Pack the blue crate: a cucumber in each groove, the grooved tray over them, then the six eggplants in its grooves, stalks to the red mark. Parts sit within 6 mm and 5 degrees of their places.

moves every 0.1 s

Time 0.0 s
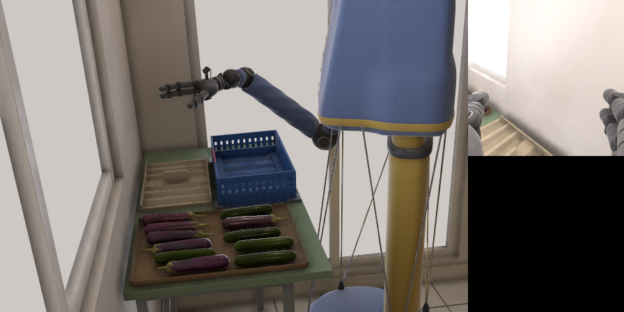C522 R433655768423508437436490577152t500408677i515590678m485590678e580721818

R501499499
B496499502
B484497508
B469494516
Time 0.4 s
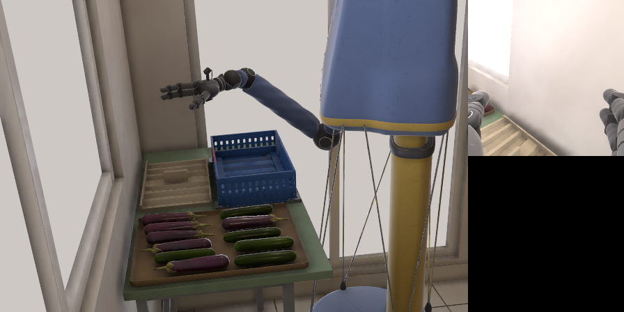C522 R436656765424508436435491576152t500408677i515590678m485590678e582721818

B456491523
B448489528
R502498498 B444488530
B445488529
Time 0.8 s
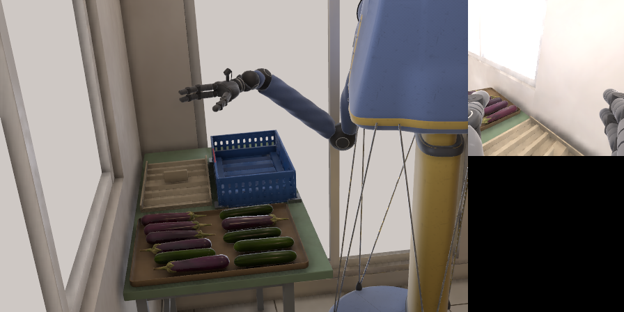C522 R458654749429507430429490570152t500408677i515590678m485590678e597721814

B451490526
B460492521
B474495513
B489498506
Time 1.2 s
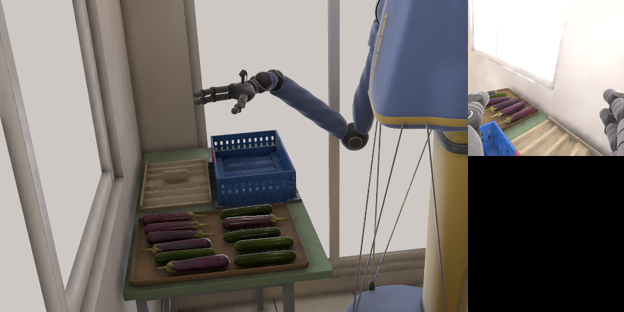C522 R472655740433507426426490566152t500408677i515590678m485590678e608721811

B497501505
B498504510
B496506519
B494508527
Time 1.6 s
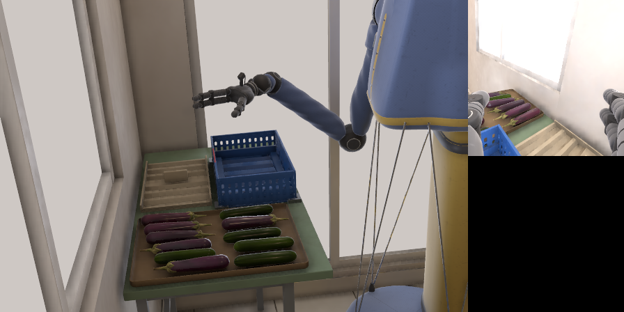C522 R471655731436508423423491563152t500408677i515590678m485590678e607721809

B492510534
B490512540
B488514547
B486517554
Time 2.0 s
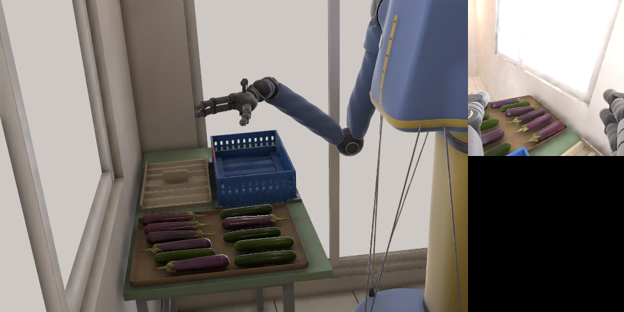C522 R477655702447508416416490553152t500408677i515590678m485590678e601721798

B485518560
B483519566
B482521570
B481522574
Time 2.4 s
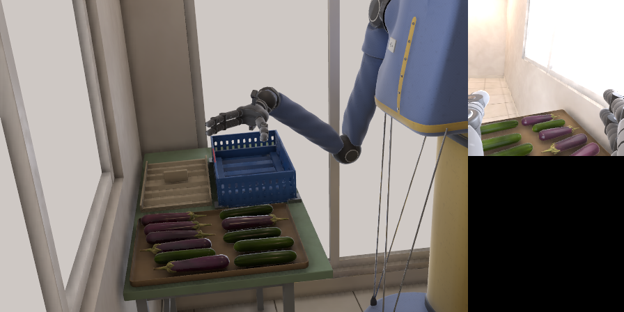C522 R492655659464508407407490535152t500408677i515590678m485590678e595721778

B480523577
B479524580
B478524583
B478524585
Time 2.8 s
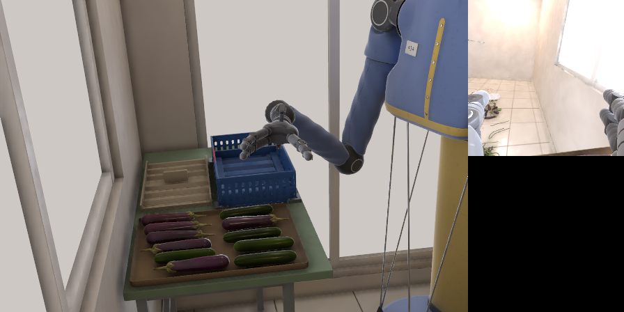C522 R521655612488508401401490511152t500408677i515590678m485590678e593721753

B478525585
B478525585
B478525584
B478525584
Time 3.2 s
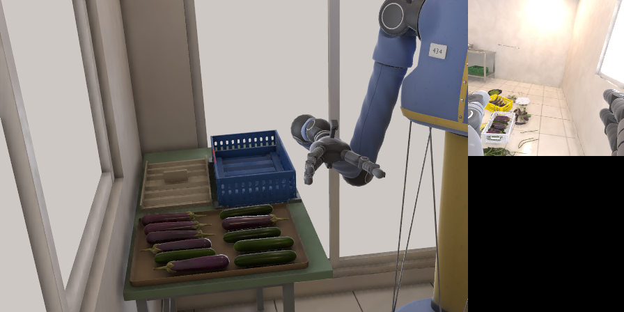C522 R562655572513508401401490486152t500408677i515590678m485590678e596721727

B478524581
B479523578
B481522575
B482521571
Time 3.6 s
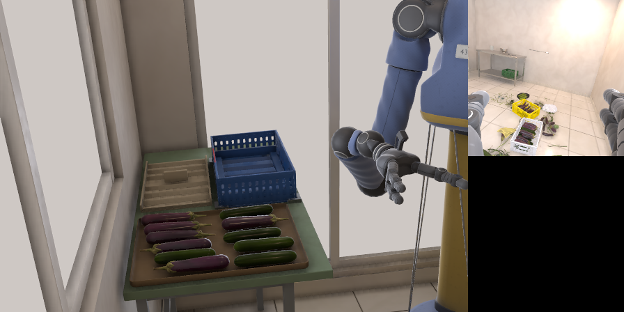C522 R608655546535508407407490464152t500408677i515590678m485590678e606721704

B482520567
B484518561
B486516556
B487515549
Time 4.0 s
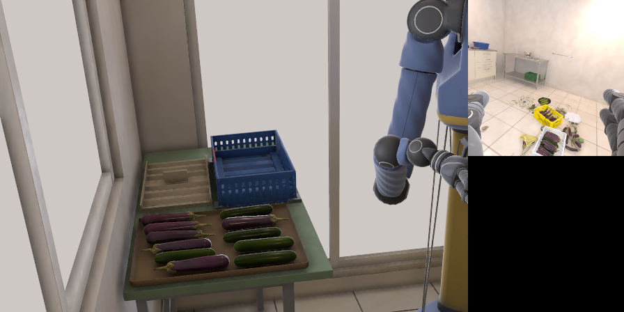C522 R643655535550508413414490450152t500408677i515590678m485590678e617721688

B489513543
B491511536
B493509529
B495506521
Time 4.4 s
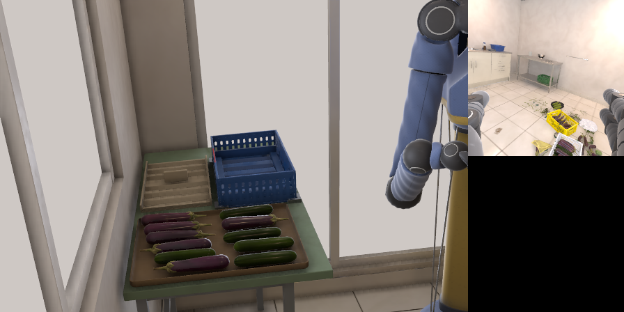C522 R669655529559508420421490440152t500408677i515590678m485590678e625721679

B497504513
B498502506
hold
hold
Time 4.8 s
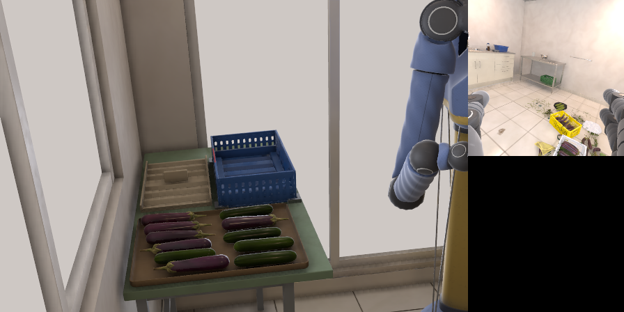C522 R673655529561508421422490439152t500408677i515590678m485590678e627721677

hold
hold
R492493496498503500500t500503500i500497500m500497500
R480485492497506500500t500512500i500489500m500489500
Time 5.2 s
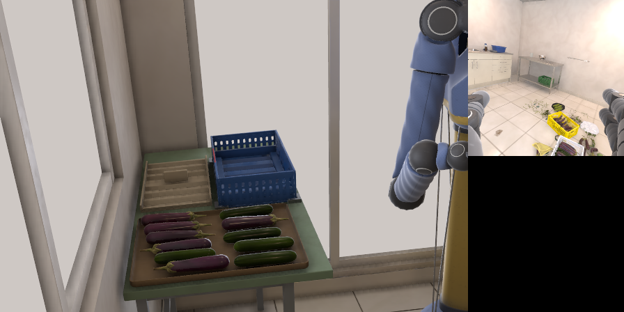C522 R671654528560507420421490440152t500409677i515590678m485590678e627721677

R466478488495510500500i500488500m500488500
R456473485494513500500t500510499i500489499m500489499
R450471486493514500500t500508499i500490499m500490499
R447469488493515500500t500507500i500489500m500489500e507500493
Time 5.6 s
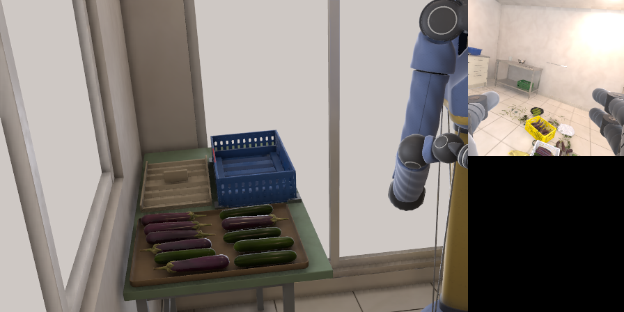C522 R650642522544499410411485457126t500424676i515573678m485573678e627720675

R445470490493516500500t500506500i500488500m500488500
R444471493494517499500t500506500i500488500m500488500
R443472496495517499500t500507500i500488500m500488500
R442473499495517499500t500508500i500488500m500488500
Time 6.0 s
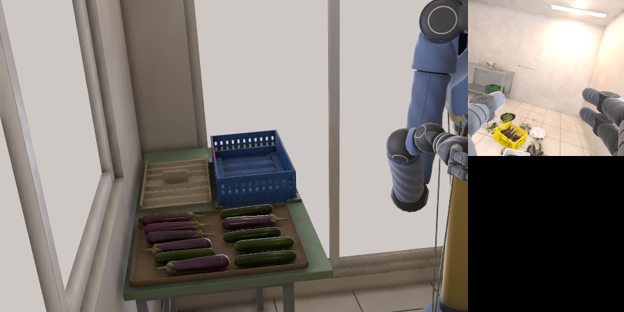C522 R625630518522491403404483480104t500432677i515558678m485558678e629720672

R441475502495517499500t500508500i500488500m500488500
R441477504496517499500t500509500i500488500m500488500e513500491
R441478508496518499500t500509500i500488500m500488500
R441480510497518499500t500510500i500488500m500488500
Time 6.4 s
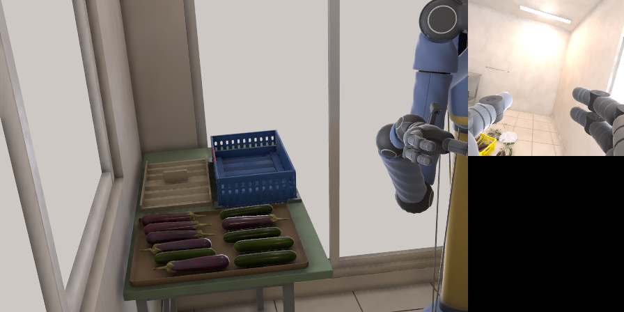C522 R598621520498486401401484504079t500442677i515544678m485544678e631720668

R441483513498518498500t500510500i500488500m500488500
R440485516498518497500t500510500i500495500m500495500
R440488519499518497500t500512500i500495500m500495500
R441490521499518497500t500512500i500496500m500496500
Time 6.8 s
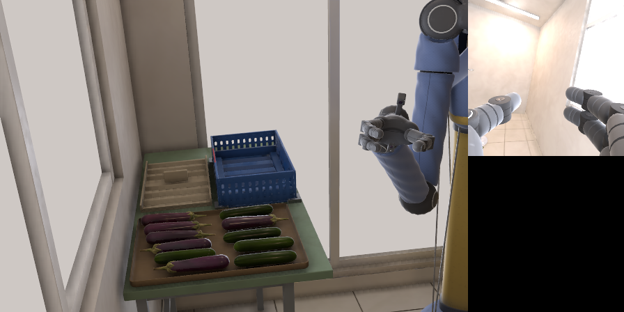C522 R572615527474484405405487528058t500455677i515536678m485536678e633719665

R442492524500519496500t500512500
R443495527500519496500t500503499i500496499m500496499
R444498530501519495500t500511497i500489498m500489498
R445501532502519495500t500503500i500498500m500498500
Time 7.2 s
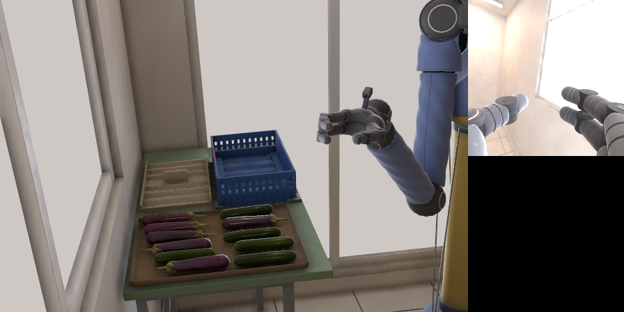C522 R546614539450488414414492551040t500466675i515528677m485528677e638718660

R447504534502518494500t500511498i500494499m500494499
R448507536502518493500t500498501i500505501m500505501
R450510539503519493500
R453514540504519492500
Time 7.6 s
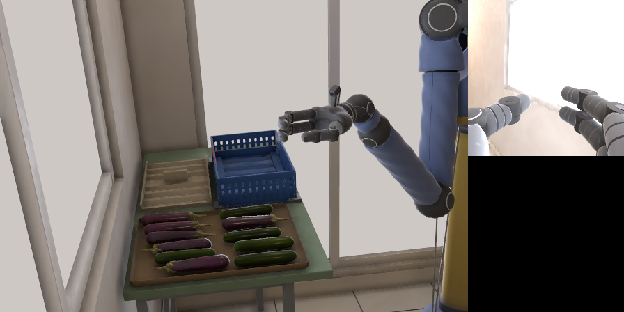C522 R526617553432495427427497568040t500468676i515530678m485530678e642716653

R456518542504518491500t500498501
R459519543505518490500
R461524545505518489500
R465527545506517488500
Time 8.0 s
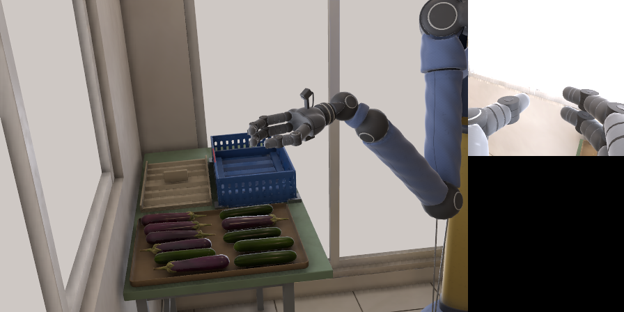C522 R505628574415511448448501585044t500466677i515532678m485532678e645712643

R469531547506517486500
R473533547506517485500
R479537546507516484500
R483540545508515483500
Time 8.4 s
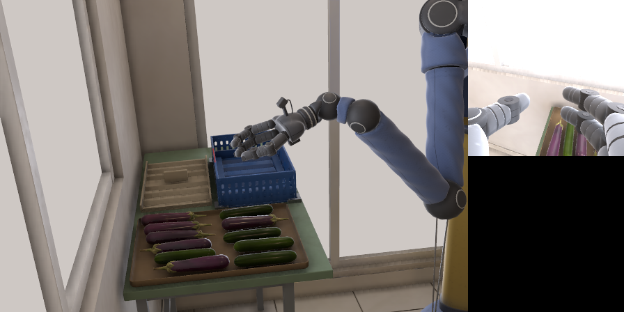C522 R494643594411532468467503595044t500466677i515532678m485532678e642705630

R489544544507515481500
R495545542507514480500
R502542533506510480500
R505536526505508481500e489462457
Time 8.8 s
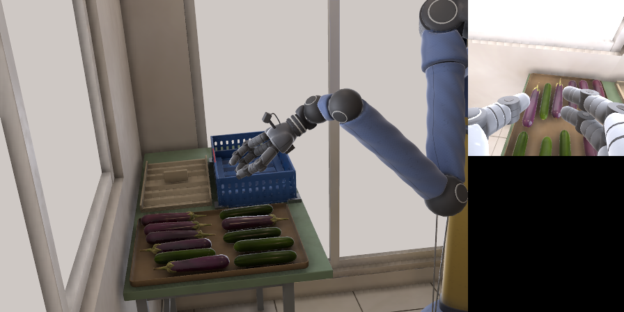C522 R491662610418556486483501599044t500466677i515532678m485532678e637694616

R507533522505507483500e500451447
R511530518505506483500e508440440
R516528513503504483500e508436443
R517527510503504483500e502437451
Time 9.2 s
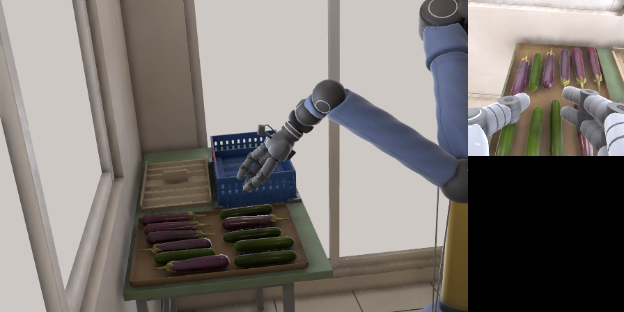C522 R496676618433574493490500600044t500466677i515532678m485532678e640672594

R517528509503503483500e498438457
R520526505502502483500e494436462
R518519502501501486500e493447472
R512509500e495471487
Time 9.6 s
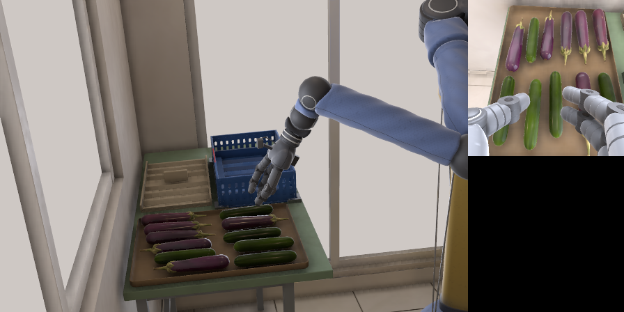C522 R502686620448585496492500600044t500466677i515532678m485532678e639648579

R505501500
hold
R501498501500500499500
hold
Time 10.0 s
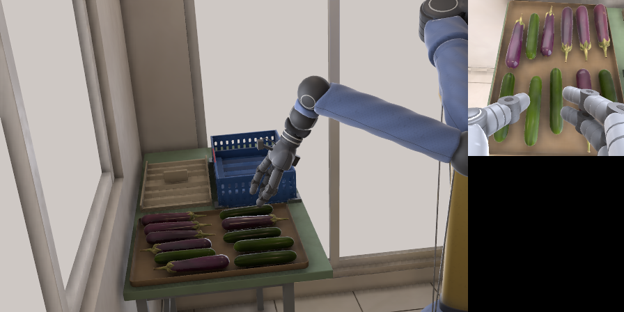C522 R503687619450587496492500600044t500466677i515532678m485532678e639645577

hold
R502509494502501497500t500502500i500499500m500499500e501487494
R502520488504501493500t500505499i500497499m500497499e501471487
R502528485505501490500t500502500i500499500m500499500e493462486
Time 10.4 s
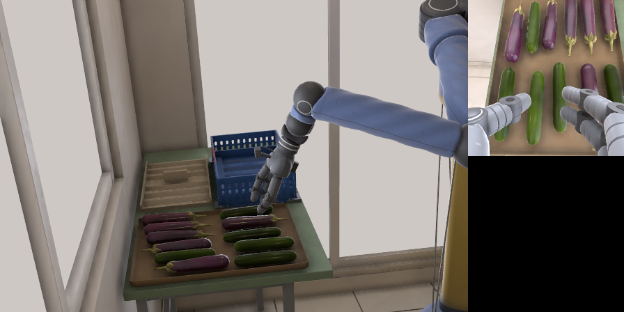C522 R504693616456590500493497600040t500469676i515531677m485531677e639639575

R502532486506501488500t500499500e485461488
R502534488507501486500t500498501e477462491
R501534491507502486500t500499500e471464494
R500534495506502488500e469467497
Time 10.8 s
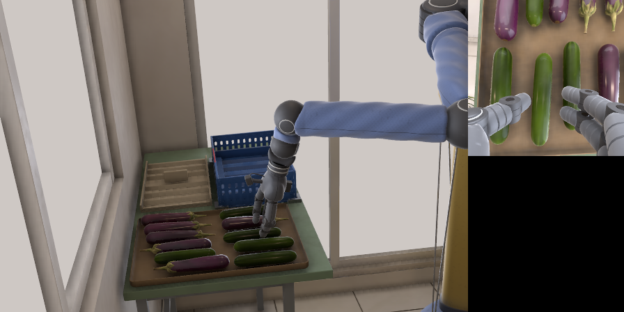C522 R504709612475596509494489599041t500467677i515531678m485531678e630623571

R501533498505501490500e470474500
R502527500e480490502
R502519502
R502509503t500503500i500498500m500498500
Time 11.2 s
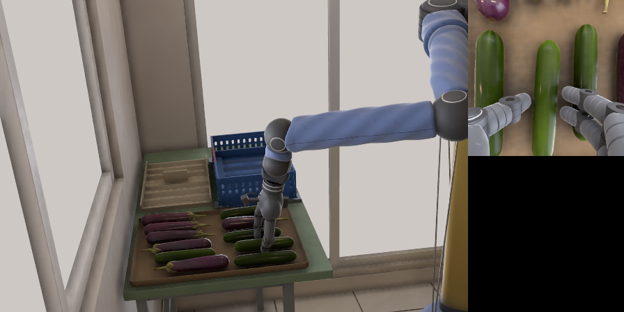C522 R504720612482597513494486599041t500468676i515531678m485531678e623617571

Rt500499500i500501500m500501500
R501498502t500503500i500498500m500498500
Rt500503500i500497500m500497500
Rt500505500i500496500m500496500
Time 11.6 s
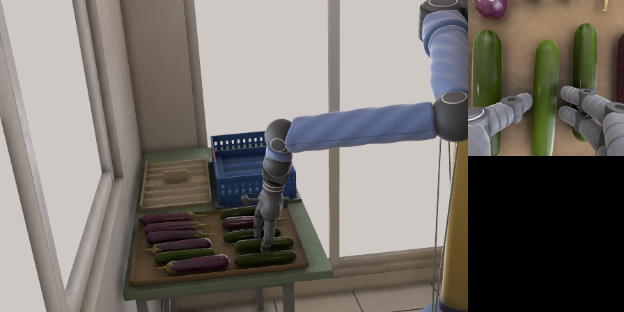C522 R504720612481597513494486599036t500470676i515529678m485529678e623618571

Rt500499500i500496500m500496500
Rt500498500i500496500m500496500
Ri500496500m500496500
Ri500496500m500501500
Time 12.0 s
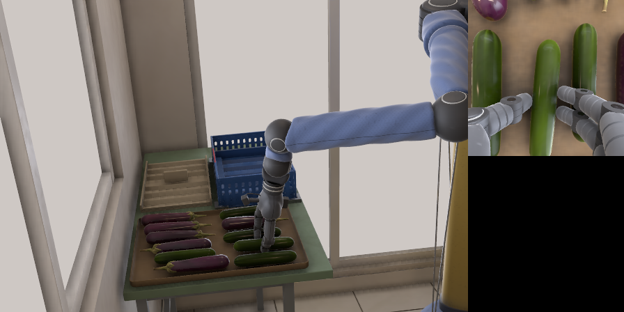C522 R504720612481597513494486599033t500469677i515525678m485525678e623618571

Ri500496500
Ri500496500
Rt500502500i500499500m500498500
Rt500506499i500498499m500495499
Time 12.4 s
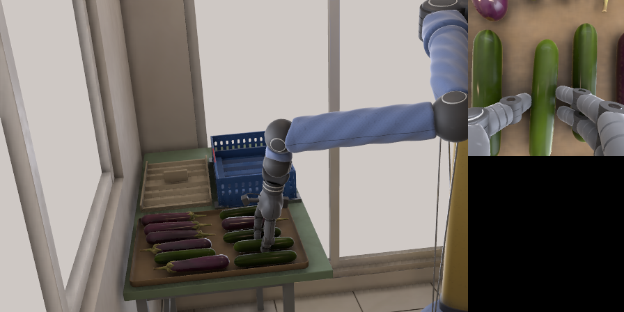C522 R504720612481597513494486599034t500469677i515522678m485527678e623618571

Rt500509497i500496498m500492498
Rt500508498
Ri500494498m500494499
hold
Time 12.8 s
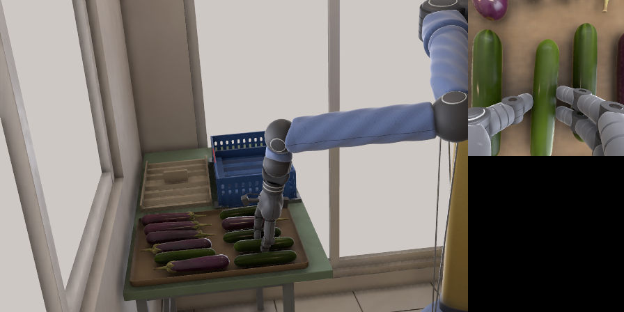C522 R504721612481597513494486599029t500471676i515523678m485524677e623618571

hold
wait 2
R503497501
hold
hold
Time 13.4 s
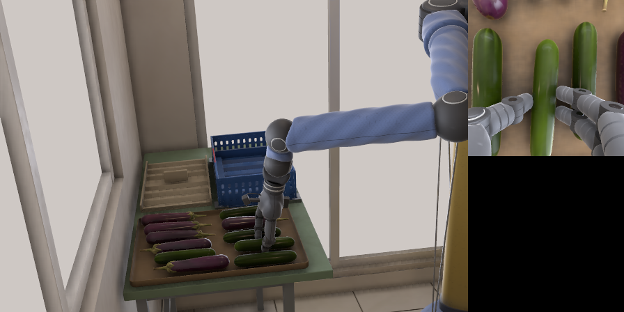C522 R504720613481597513494486599029t500471676i515522678m485524678e624618571

hold
R501487501
R501476503
R501468514498500504500
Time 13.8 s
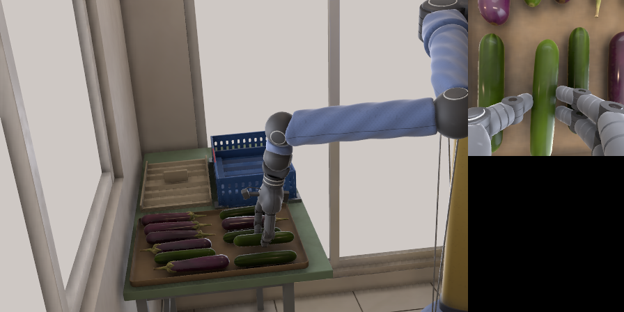C522 R504714613481597512494486599029t500471676i515522678m485524678e624615570

R501465528497500508500
R501465538495499512500
R501467544494499514500
R501471548494499515500
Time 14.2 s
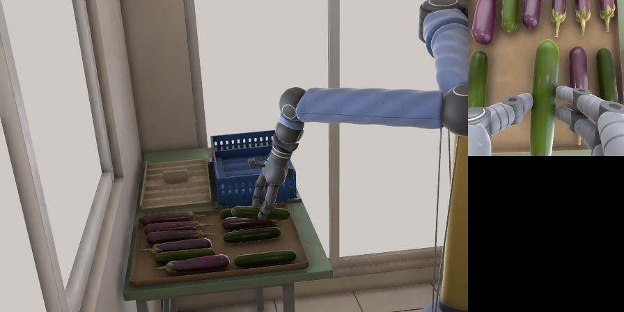C522 R504700630463593504494493600029t500471676i515522678m485524678e628613569

R500473550494499515500e496505502
R500476550494498513500e484502504
R499477551494498511500e470499507
R499479552494498507500e451490511
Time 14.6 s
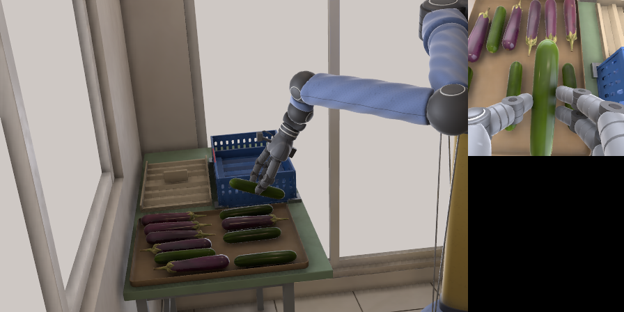C522 R503691651447585495492501600029t500471676i515522678m485524678e621613570

R498480552495497504500e434477517
R498483548495497499500e424469523
R499486544496498496500e424466531
R499488541496498494500
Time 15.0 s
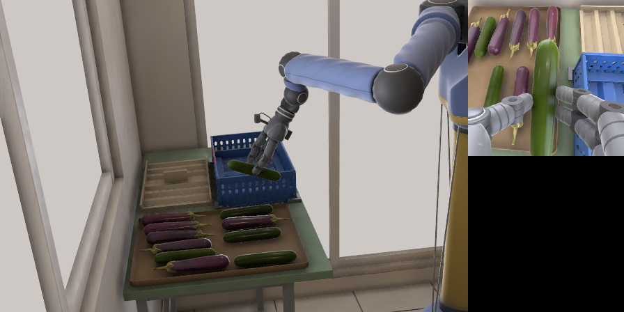C522 R502685670448585488489507599029t500471676i515522678m485524678e592601580

R499490540496498491500e428457539
R498491539497498490500e432446545
R498494541497498488500t500507498m500494498e437447550
R498500543497499487500e442459555
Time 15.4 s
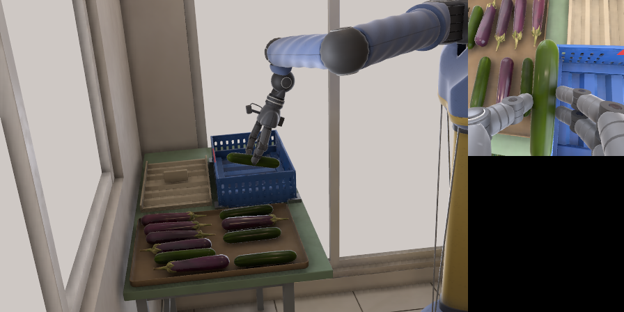C522 R501683688462591482488514598029t500471676i515522678m485524678e563580599

R497503544497499486500e446464559
R497515541498499486500e452463562
R497524535498499487500e459460561
R499528522499500489500e470467553
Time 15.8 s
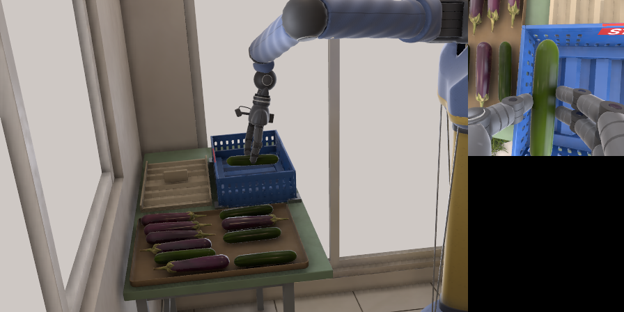C522 R500692704480595478490520597029t500471676i515522678m485524678e542562625

R500524510500500493500e481478539
R501512502500500497500e491490519
hold
R502497500501500500500
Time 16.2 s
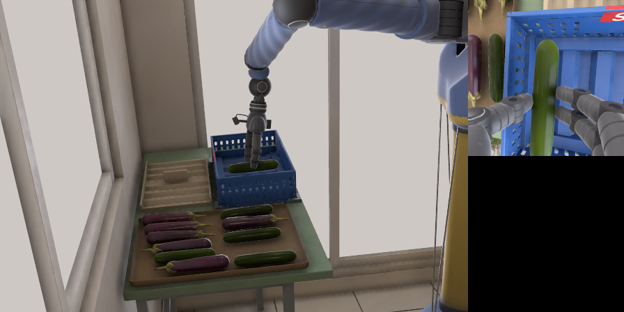C522 R500697705485596477491521597029t500471676i515522678m485524678e537555636

hold
R501501502501500500500
R500510504
R500518504502500501500
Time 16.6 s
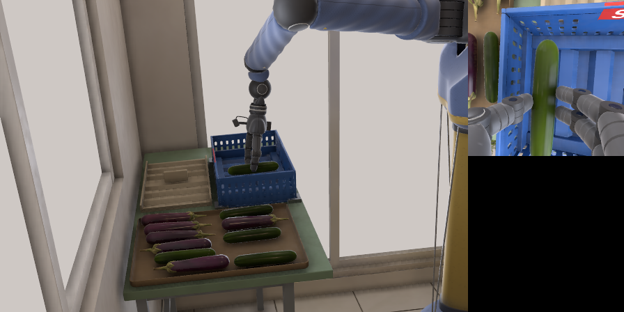C522 R500701706485597479491520598029t500471676i515522678m485524678e537557636

R500522503503500501500
R501523501503500501500
R502523499503500501500
R502522500
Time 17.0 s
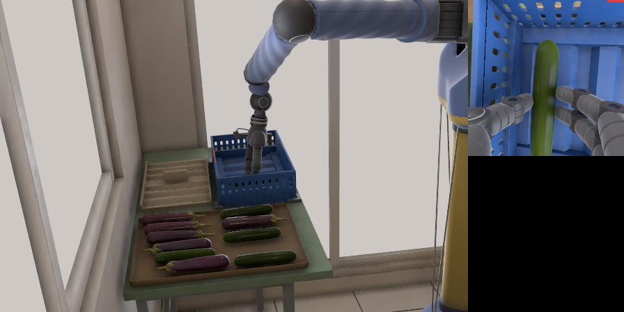C522 R500710706484597483490516598029t500471676i515522678m485524678e536565634

R502517499
R501511500501501500500
R501504500
hold
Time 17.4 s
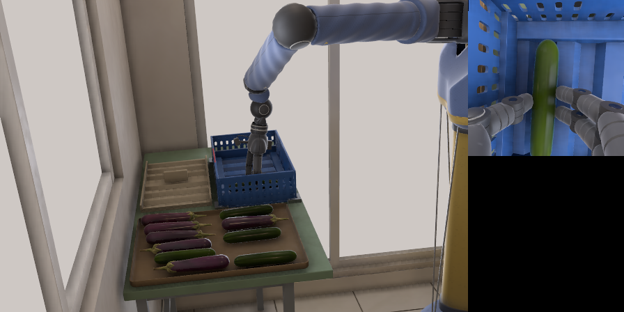C522 R499716706484597484491515599029t500471676i515522678m485524678e536569633

hold
hold
Rt500505499i500497500m500496499
Rt500501500i500499500m500499500
Rt500499500i500501500m500501500
